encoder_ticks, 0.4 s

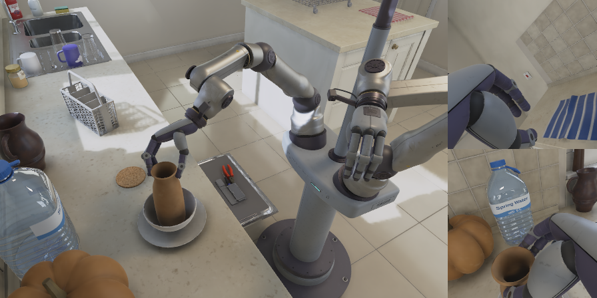R joints -26 48 52 142 -35 -96, 704 99 200, 36 63 -69, 87 -49 1, 52, tips 17 16 137, 26 85 138, 5 83 138, -14 76 133. L joints -34 -19 137 -91 82 104, 358 362 304, 39 42 -82, -56 -60 -57, 28, tips 17 -29 137, 24 -73 137, 6 -73 137, -14 -75 134. Camera 797 686 770, -31 -69 -65, -92 40 0
1750,2597,2636,3660,1650,961,52,17,16,137,26,85,138,5,83,138,-14,76,133,1666,1835,3605,1018,2983,3234,28,17,-29,137,24,-73,137,6,-73,137,-14,-75,134

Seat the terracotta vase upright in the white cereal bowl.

1750,2592,2637,3662,1642,953,74,17,5,137,27,98,138,5,96,138,-15,92,134,1665,1835,3605,1018,2984,3234,28,17,-29,136,24,-74,137,5,-73,137,-14,-75,134
